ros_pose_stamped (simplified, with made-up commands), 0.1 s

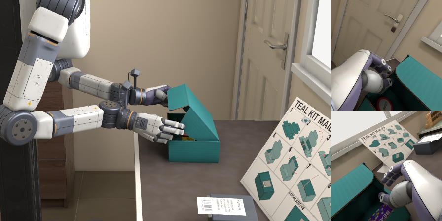R 413 -130 116, 88 33 -35, 40 -90 18, 22, tips 15 28 124, 24 66 125, 6 65 125, -10 41 65, -22 39 59. L 448 99 118, 85 -40 -33, -48 -86 -18, 0, tips 15 -39 124, 24 -56 126, 6 -52 125, -10 -43 56, -22 -42 51. Base. Camera 240 -1583 720, 9 93 -35, 100 -8 3
right_pose: {position: {x: 0.4129, y: -0.1298, z: 0.1158}, orientation: {x: -0.790, y: -0.223, z: -0.569, w: 0.045}}
right_gripper: {position: 0.0222}
right_thumb: {thumb_x: 0.0152, thumb_y: 0.0285, thumb_z: 0.1241}
right_index: {index_x: 0.0235, index_y: 0.0659, index_z: 0.1251}
right_middle: {middle_x: 0.0061, middle_y: 0.0654, middle_z: 0.1253}
right_ring: {ring_x: -0.0097, ring_y: 0.0405, ring_z: 0.0652}
right_little: {little_x: -0.0218, little_y: 0.0393, little_z: 0.0586}
left_pose: {position: {x: 0.4484, y: 0.0994, z: 0.1176}, orientation: {x: 0.775, y: -0.255, z: 0.573, w: 0.072}}
left_gripper: {position: 0.0000}
left_thumb: {thumb_x: 0.0152, thumb_y: -0.0392, thumb_z: 0.1242}
left_index: {index_x: 0.0241, index_y: -0.0558, index_z: 0.1258}
left_middle: {middle_x: 0.0061, middle_y: -0.0524, middle_z: 0.1251}
left_ring: {ring_x: -0.0101, ring_y: -0.0426, ring_z: 0.0560}
left_little: {little_x: -0.0219, little_y: -0.0417, little_z: 0.0509}
base: {forward: 0.0000, left: 0.0000, turn_left: 0.000}

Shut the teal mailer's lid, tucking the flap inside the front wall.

right_pose: {position: {x: 0.4001, y: -0.1431, z: 0.1198}, orientation: {x: -0.792, y: -0.225, z: -0.566, w: 0.047}}
right_gripper: {position: 0.0265}
right_thumb: {thumb_x: 0.0153, thumb_y: 0.0264, thumb_z: 0.1240}
right_index: {index_x: 0.0240, index_y: 0.0674, index_z: 0.1251}
right_middle: {middle_x: 0.0061, middle_y: 0.0671, middle_z: 0.1253}
right_ring: {ring_x: -0.0097, ring_y: 0.0402, ring_z: 0.0660}
right_little: {little_x: -0.0217, little_y: 0.0394, little_z: 0.0594}
left_pose: {position: {x: 0.4482, y: 0.0973, z: 0.1144}, orientation: {x: 0.778, y: -0.260, z: 0.568, w: 0.074}}
left_thumb: {thumb_x: 0.0143, thumb_y: -0.0583, thumb_z: 0.1163}
left_index: {index_x: 0.0213, index_y: -0.0436, index_z: 0.1213}
left_middle: {middle_x: 0.0055, middle_y: -0.0451, middle_z: 0.1212}
left_ring: {ring_x: -0.0106, ring_y: -0.0421, ring_z: 0.0562}
left_little: {little_x: -0.0215, little_y: -0.0417, little_z: 0.0509}
base: {forward: 0.0000, left: -0.0001, turn_left: 0.000}
